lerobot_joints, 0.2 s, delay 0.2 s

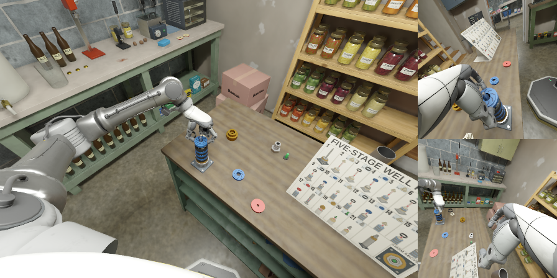R joints 109 96 -85 109 127 -63 10, 564 -338 548, -15 25 -96, 86 50 0, 38, tips 13 14 127, 17 88 129, 7 47 80, -11 43 71. L joints 39 50 -38 107 94 -76 -28, 551 179 161, -22 -3 -97, -14 99 0, 30, tips 14 -18 123, 17 -80 124, 7 -48 68, -11 -47 60. Torso joints 873. Base. Camera 130 21 707, 62 18 -76, 28 -96 0
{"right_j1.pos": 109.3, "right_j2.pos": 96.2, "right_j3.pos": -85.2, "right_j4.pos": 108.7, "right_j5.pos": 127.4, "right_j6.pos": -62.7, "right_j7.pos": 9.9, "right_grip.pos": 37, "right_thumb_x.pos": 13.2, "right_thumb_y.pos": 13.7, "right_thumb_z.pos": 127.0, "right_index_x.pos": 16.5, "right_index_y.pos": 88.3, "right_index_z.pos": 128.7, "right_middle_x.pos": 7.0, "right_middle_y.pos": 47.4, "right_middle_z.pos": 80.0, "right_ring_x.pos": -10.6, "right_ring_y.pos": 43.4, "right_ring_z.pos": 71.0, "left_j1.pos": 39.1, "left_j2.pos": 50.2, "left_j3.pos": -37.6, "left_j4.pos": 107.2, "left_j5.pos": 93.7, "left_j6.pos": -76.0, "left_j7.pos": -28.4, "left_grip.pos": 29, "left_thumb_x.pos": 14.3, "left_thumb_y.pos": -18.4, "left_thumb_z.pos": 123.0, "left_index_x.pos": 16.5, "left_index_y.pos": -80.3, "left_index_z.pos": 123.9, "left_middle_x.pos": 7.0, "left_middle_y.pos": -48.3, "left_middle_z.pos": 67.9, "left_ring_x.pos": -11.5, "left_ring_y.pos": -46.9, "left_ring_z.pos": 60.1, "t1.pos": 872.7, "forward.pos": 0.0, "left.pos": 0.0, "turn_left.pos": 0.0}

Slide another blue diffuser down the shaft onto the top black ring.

{"right_j1.pos": 109.3, "right_j2.pos": 96.2, "right_j3.pos": -85.2, "right_j4.pos": 108.7, "right_j5.pos": 127.4, "right_j6.pos": -62.7, "right_j7.pos": 9.9, "right_grip.pos": 37, "right_thumb_x.pos": 13.4, "right_thumb_y.pos": 13.7, "right_thumb_z.pos": 127.0, "right_index_x.pos": 16.6, "right_index_y.pos": 88.3, "right_index_z.pos": 128.8, "right_middle_x.pos": 7.1, "right_middle_y.pos": 47.4, "right_middle_z.pos": 79.6, "right_ring_x.pos": -10.6, "right_ring_y.pos": 43.5, "right_ring_z.pos": 70.4, "left_j1.pos": 38.2, "left_j2.pos": 50.4, "left_j3.pos": -37.3, "left_j4.pos": 107.9, "left_j5.pos": 92.8, "left_j6.pos": -74.7, "left_j7.pos": -28.3, "left_grip.pos": 14, "left_thumb_x.pos": 13.3, "left_thumb_y.pos": -28.5, "left_thumb_z.pos": 121.8, "left_index_x.pos": 18.0, "left_index_y.pos": -70.2, "left_index_z.pos": 121.4, "left_middle_x.pos": 7.0, "left_middle_y.pos": -48.1, "left_middle_z.pos": 68.6, "left_ring_x.pos": -11.5, "left_ring_y.pos": -47.0, "left_ring_z.pos": 60.1, "t1.pos": 872.7, "forward.pos": 0.0, "left.pos": 0.0, "turn_left.pos": 0.0}
